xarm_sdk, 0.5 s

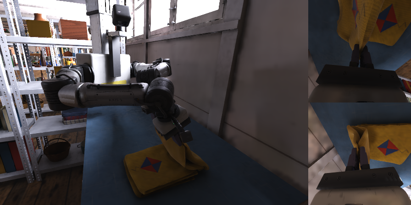R 702 -224 177, 18 40 -90, -38 -81 -44, 7. L 567 -159 178, 18 15 -97, -41 -89 -21, 8. Base. Camera 894 -612 437, -58 75 -31, 79 62 3
right.set_servo_cartesian([701.8, -223.9, 176.7, -153.6, 0.1, -24.7])
right.set_gripper_position(67)
left.set_servo_cartesian([567.3, -158.7, 177.5, -167.7, -5.9, -25.9])
left.set_gripper_position(68)
base.move(0.0, 0.0, 0.0)

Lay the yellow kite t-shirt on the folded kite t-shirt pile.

right.set_servo_cartesian([690.3, -248.9, 152.3, -151.8, 0.0, -24.7])
right.set_gripper_position(60)
left.set_servo_cartesian([556.5, -183.0, 153.0, -168.4, -5.9, -25.9])
left.set_gripper_position(50)
